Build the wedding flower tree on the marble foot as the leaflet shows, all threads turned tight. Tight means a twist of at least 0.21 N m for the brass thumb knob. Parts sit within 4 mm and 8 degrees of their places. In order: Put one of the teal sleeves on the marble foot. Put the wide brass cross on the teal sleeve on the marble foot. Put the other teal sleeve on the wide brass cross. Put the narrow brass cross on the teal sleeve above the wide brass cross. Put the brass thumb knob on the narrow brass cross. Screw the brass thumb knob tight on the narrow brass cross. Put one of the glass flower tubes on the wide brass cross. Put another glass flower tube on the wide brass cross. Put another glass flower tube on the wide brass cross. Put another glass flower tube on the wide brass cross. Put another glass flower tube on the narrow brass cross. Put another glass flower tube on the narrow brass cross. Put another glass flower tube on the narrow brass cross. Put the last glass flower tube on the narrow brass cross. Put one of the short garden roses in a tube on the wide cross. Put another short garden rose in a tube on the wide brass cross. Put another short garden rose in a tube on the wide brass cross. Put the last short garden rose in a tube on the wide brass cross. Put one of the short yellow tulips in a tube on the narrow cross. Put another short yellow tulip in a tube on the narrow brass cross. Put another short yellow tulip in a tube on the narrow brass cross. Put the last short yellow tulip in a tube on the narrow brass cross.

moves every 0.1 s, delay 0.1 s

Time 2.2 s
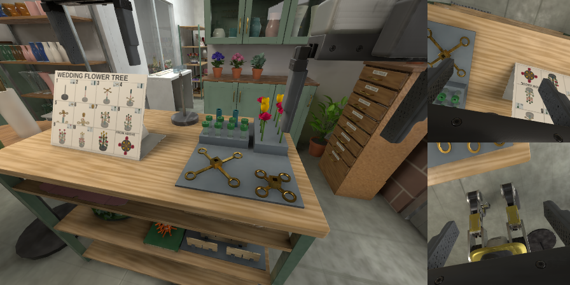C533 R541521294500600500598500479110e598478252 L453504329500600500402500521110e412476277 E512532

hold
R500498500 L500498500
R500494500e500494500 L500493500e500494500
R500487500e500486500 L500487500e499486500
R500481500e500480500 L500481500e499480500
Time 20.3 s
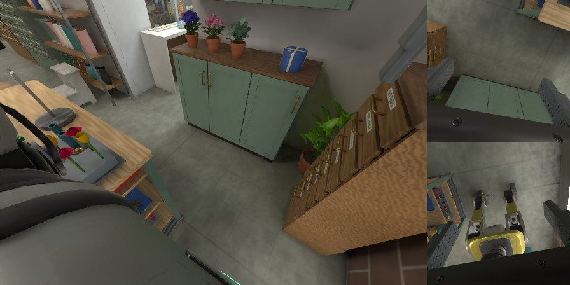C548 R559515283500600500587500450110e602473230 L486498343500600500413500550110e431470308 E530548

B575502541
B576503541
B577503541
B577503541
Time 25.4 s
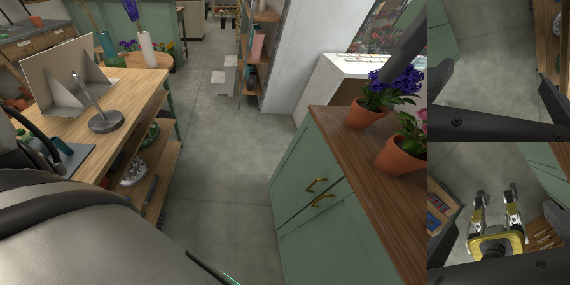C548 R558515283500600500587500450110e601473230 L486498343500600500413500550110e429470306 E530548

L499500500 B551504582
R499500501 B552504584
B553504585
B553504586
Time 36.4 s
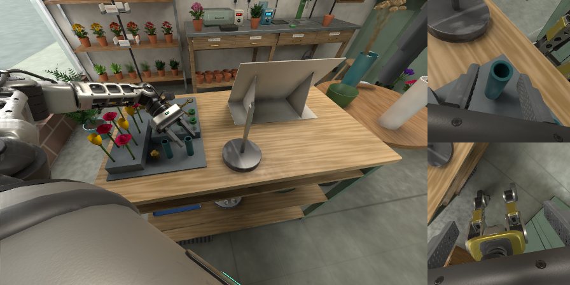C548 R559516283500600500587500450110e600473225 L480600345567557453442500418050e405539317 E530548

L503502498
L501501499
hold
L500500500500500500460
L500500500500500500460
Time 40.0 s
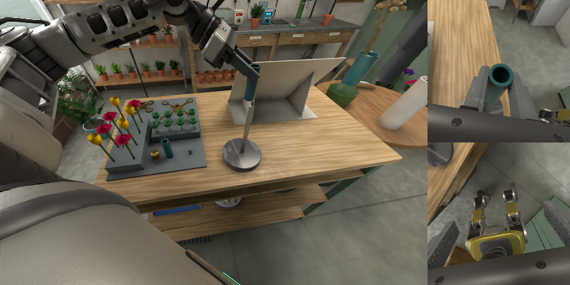C548 R558515283500600500587500450110e600473225 L530538343581558487484500401025e419522328 E530548

L504512500
L501515500
L500516500
L500518500
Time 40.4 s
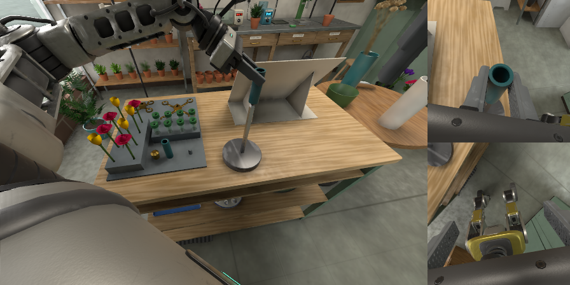C548 R559515283500600500587500450110e600473225 L532542343581558489486501401025e419524328 E530548

L500521500
L499529500
L500537500
L500543500
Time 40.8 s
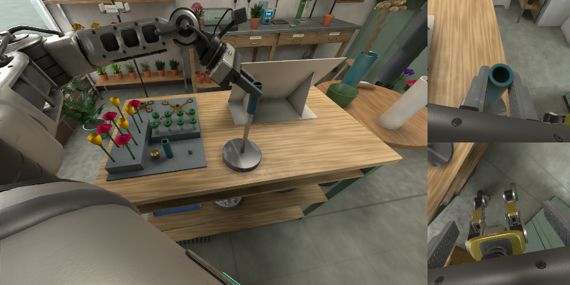C548 R559515283500600500587500450110e600473225 L532551343581558489486501401025e419527328 E530548

L500544500
L500545500e502512500
L500545500
L500544501
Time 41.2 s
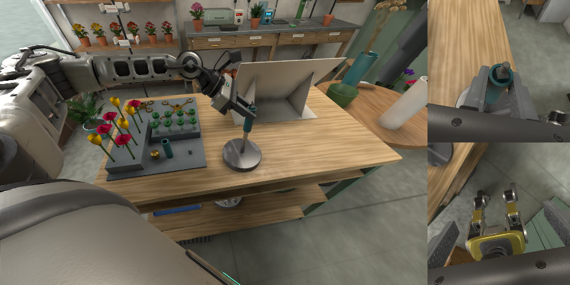C548 R559516283500600500587500450110e600473225 L532572343581558489486501401025e419534328 E530548

L499544500
L499541500
L500537500
L500527500
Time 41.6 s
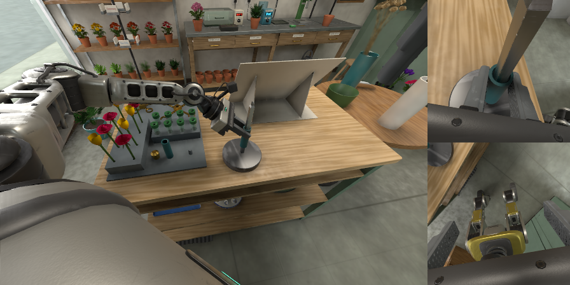C548 R559516283500600500587500450110e600473225 L532590343581558489486501401025e421542327 E530548

L500516500
L500507500
hold
hold
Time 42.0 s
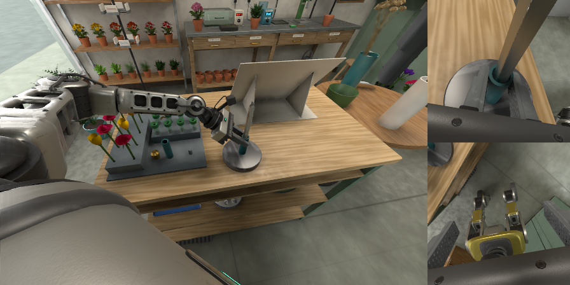C548 R559516283500600500587500450110e600473225 L532596343581557489486501401025e422544327 E530548

hold
L499501500500500500525
hold
hold
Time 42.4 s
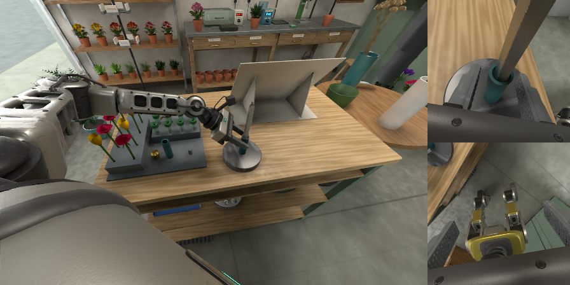C548 R559516283500600500587500450110e600473225 L531597343581558489486501401050e421544327 E530548

hold
L496496501
L487490502
L477484509500499501500
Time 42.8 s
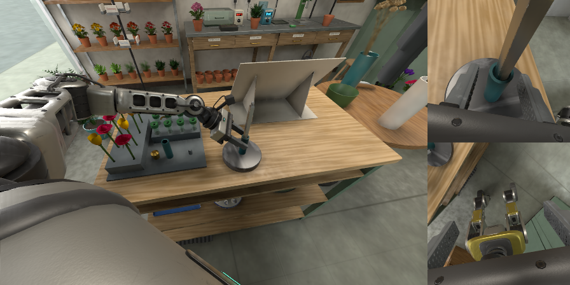C548 R559516283500600500587500450110e600473225 L529595344581558489486501401050e419543326 E530548

L471480520500496502500
L473484534500492503500
L482492548500488504500
L486499555500486505500
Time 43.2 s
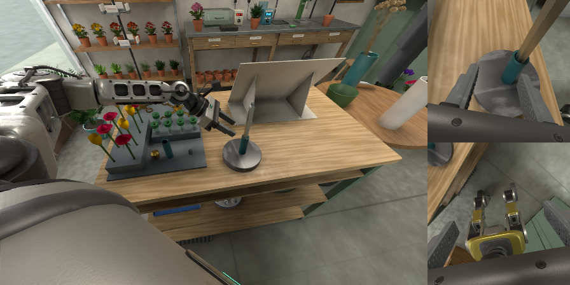C548 R559516283500600500587500450110e600473225 L519589357579561498497500400050e414539324 E530548

L483502555500484506500e507493506
L474503551499482507500e502490503
L467502547499481507500e498492500
L462502542499481506500e495493498
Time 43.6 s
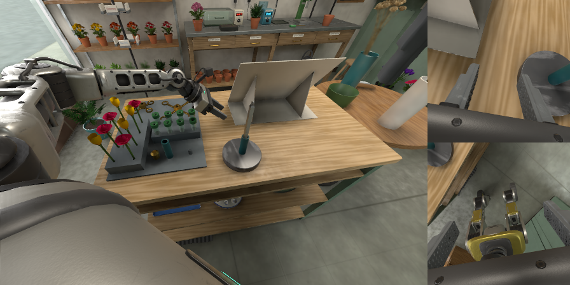C548 R559516283500600500587500450110e600473225 L508589379571568516522500402050e415536325 E530548

L459503538498481506500e494493497
L456503535498481506500e493494496
L453503532497482506500e492494495
L450503530497482506500
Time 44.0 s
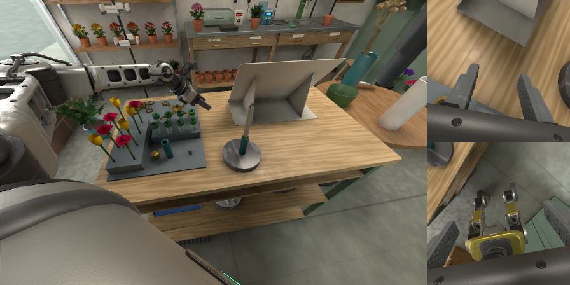C548 R559516283500600500586500450110e600473225 L490591394559575531548500412050e412533324 E530548

L449502528497482506500
L448503527496481506500
L448504526496481505500
L451509525496483505500
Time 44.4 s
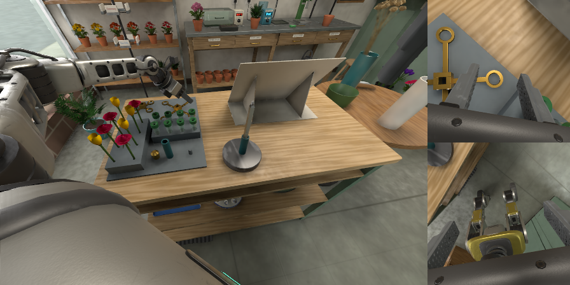C548 R559516283500600500587500450110e600473225 L468592406542581541570500428050e410532322 E530548

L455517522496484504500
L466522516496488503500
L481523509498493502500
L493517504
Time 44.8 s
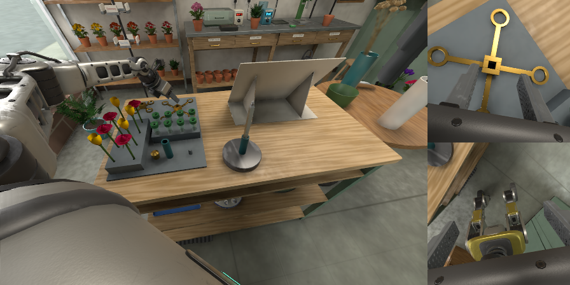C548 R559516283500600500587500450110e600473225 L453600413531585543581500442050e413534324 E530548

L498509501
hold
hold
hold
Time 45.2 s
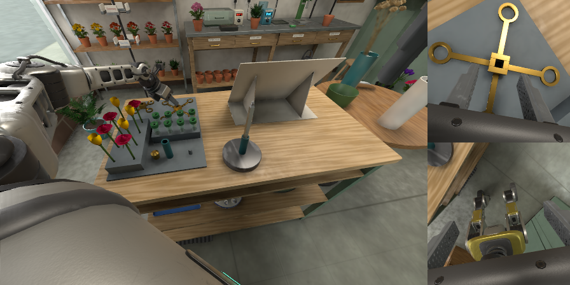C548 R559516283500600500587500450110e600473225 L452602414531585543581500442050e414535324 E530548

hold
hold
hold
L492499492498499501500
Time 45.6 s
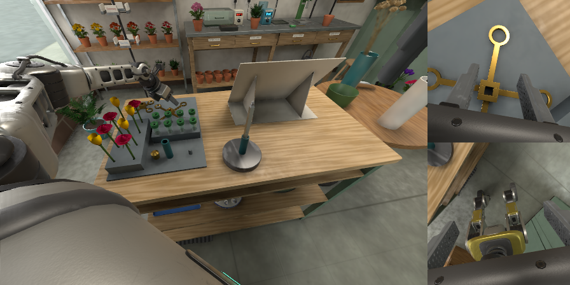C548 R559516283500600500587500450110e600473225 L453602414531585543581500442050e413535324 E530548

L485499484497499503500
L481499481496500503500
L484500483496500502500
L491500491
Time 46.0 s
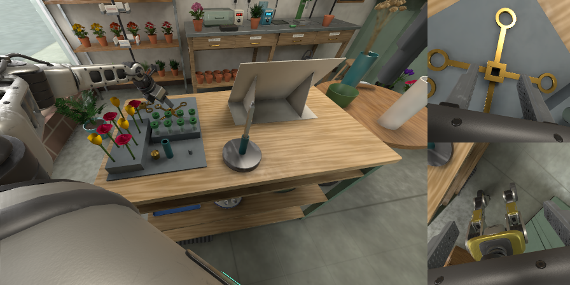C548 R559516283500600500587500450110e600473225 L446602407527588539582500443050e408533320 E530548

L497501497
hold
L500500500
L501501501
L503509504
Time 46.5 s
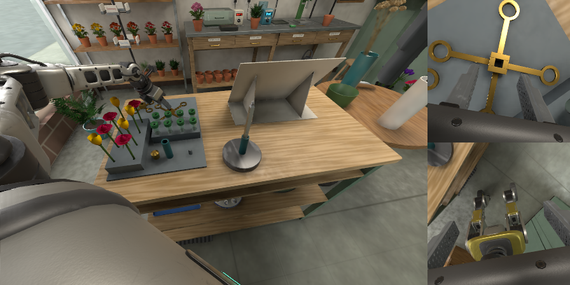C548 R559516283500600500587500450110e600473225 L445602406527588539582500443050e407533319 E530548

L505517507499500501500
L506523509e517508512
L507523510e518508511
L505516508
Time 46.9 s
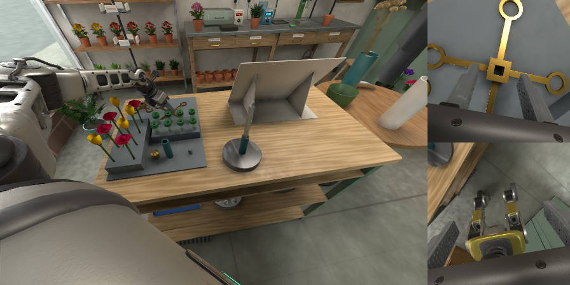C548 R559515283500600500587500450110e600473225 L448610410527589538582500443050e413536324 E530548

L503509504
L501504502
hold
hold
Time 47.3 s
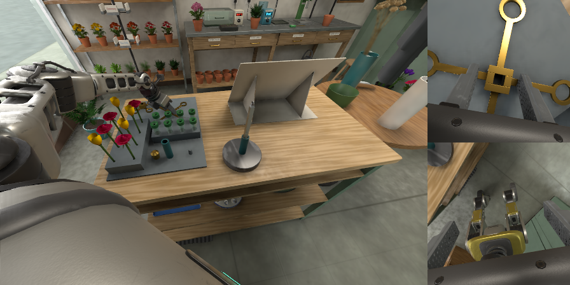C548 R559515283500600500587500450110e600473225 L448613411526589538582500443050e416538325 E530548

L500500500500500500460
L500500500500500500460
L500500500500500500460
L500500500500500500490
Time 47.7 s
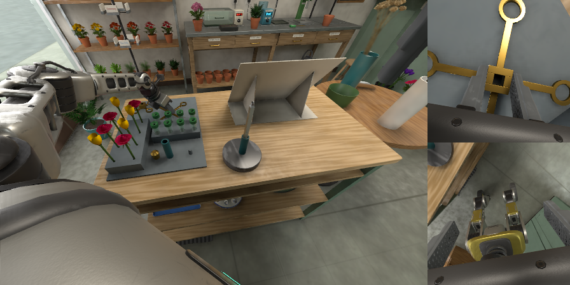C548 R559515283500600500587500450110e600473225 L448613411527589538582500443030e416538325 E530548

L500500500500500500490
L500500500500500500490
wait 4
L500489500
L500477500
L500462500
L500453500
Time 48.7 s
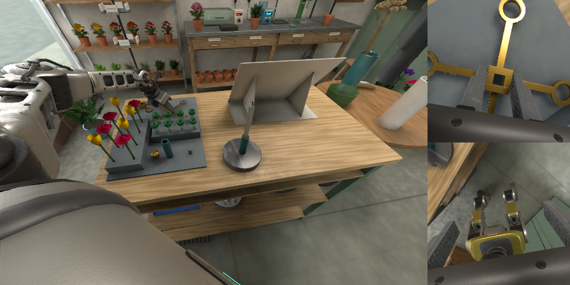C548 R559515283500600500587500450110e600473225 L448607411526589538582500443030e413534324 E530548

L501446500
L502445498500501500500
L507447494500502500500
L515450488500504500500
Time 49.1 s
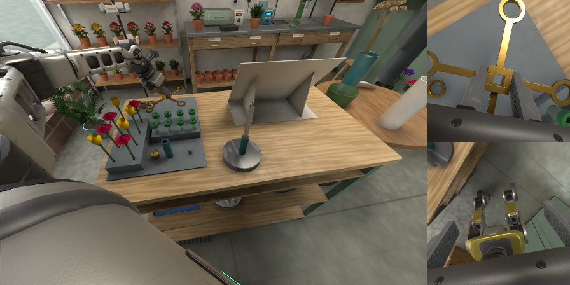C548 R559515283500600500587500450110e600473225 L449585410527589538581500442030e409528322 E530548

L525456481500507500500
L532463475500510500500
L537471471500511500500
L540477468500511499500e498491497
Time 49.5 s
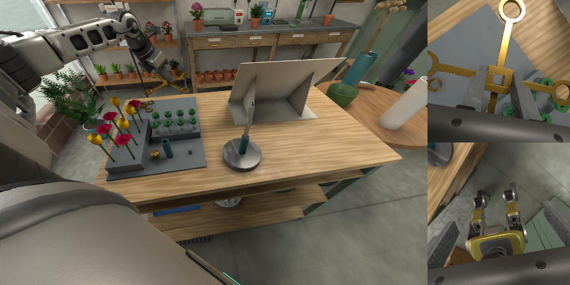C548 R559516283500600500587500450110e600473225 L460567401530589535575501433030e407524320 E530548

L542482467500512499500e500494500
L543485466500513500500e503496502
L543488465499513500500e506497505
L543487465499513500500e508496506
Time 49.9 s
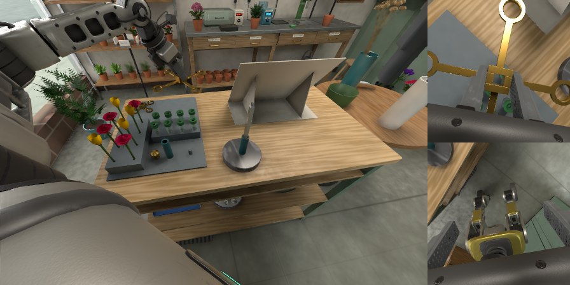C548 R559516283500600500587500450110e600473225 L478560387536589529561501421030e408522321 E530548

L543487466500513500500e511494508
L543488466500512500500e513493509
L543488465500512499500e517493511
L543488465500513499500e518493511
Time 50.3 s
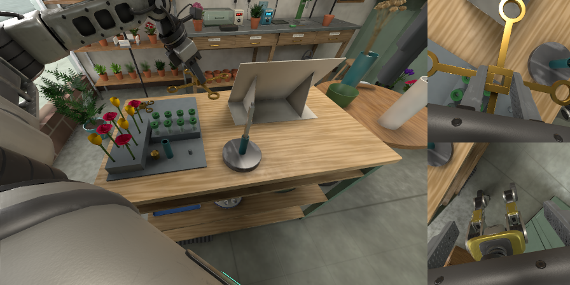C548 R559516283500600500587500450110e600473225 L496555372541589522546501411030e414519324 E530548

L543486465500513500500e522490512
L542487465500512500500
L542488465500512500500
L542489466499512500500
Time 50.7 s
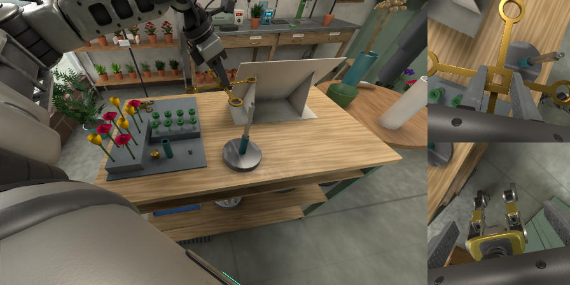C548 R559515283500600500587500450110e600473225 L514549357544589514529501404030e424515330 E530548

L538494469499512500500
L531500474500510499500
L519505484500506499500
L509507492
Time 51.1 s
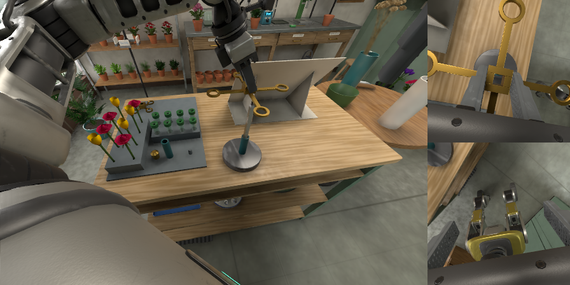C548 R559515283500600500587500450110e600473225 L529548345546589506513500401030e434514333 E530548

hold
hold
hold
L499505500500499500500
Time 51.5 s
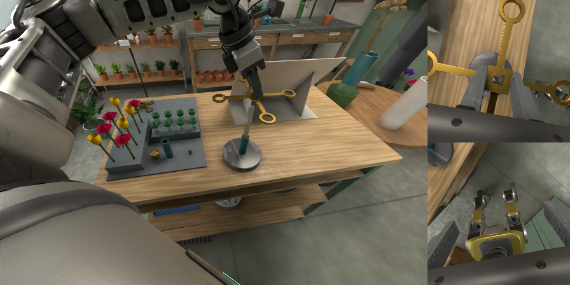C548 R559515283500600500587500450110e600473225 L530550344546589506513500401030e435514334 E530548

L499510500500497500500
L499514500
L500515500
L500516500
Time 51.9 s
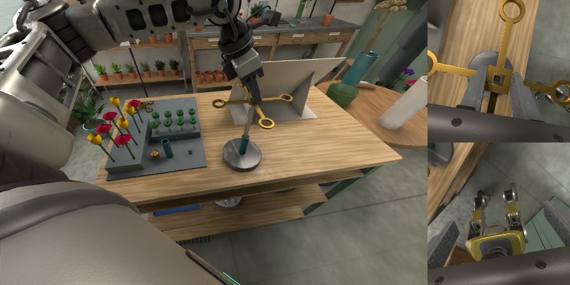C548 R559515283500600500587500450110e600473225 L530555344546589507515500401030e434516334 E530548

L500518500e497504500
L500525500e497506500
L500534500
L499541500
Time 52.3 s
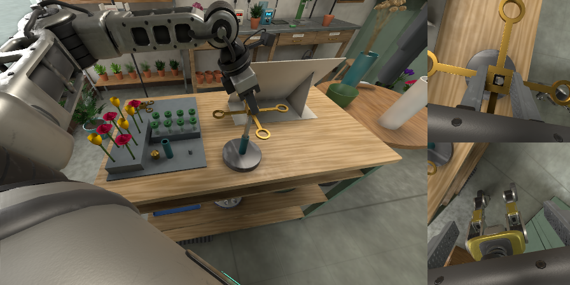C548 R559515283500600500586500450110e600473225 L530566344546589507515500401030e433520334 E530548

L499542500
L499540500
L500536500
L500526500
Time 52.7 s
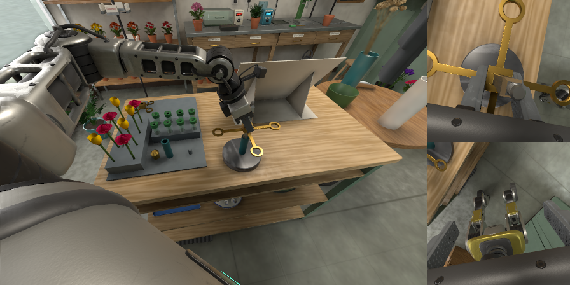C548 R559515283500600500587500450110e600473225 L530583344546589507515500401030e434527334 E530548

L500515500
L500506500
hold
hold
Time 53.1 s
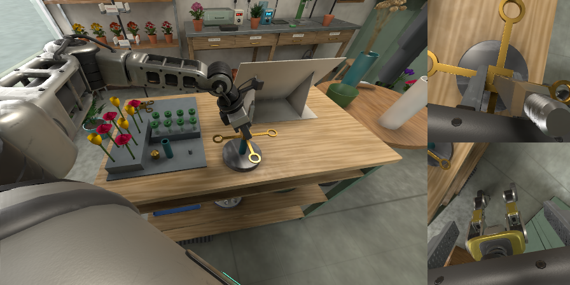C548 R559515283500600500587500450110e600473225 L530588344546589507515500401030e434529334 E530548

L500500500500499500522
hold
L500500500500500500500
hold
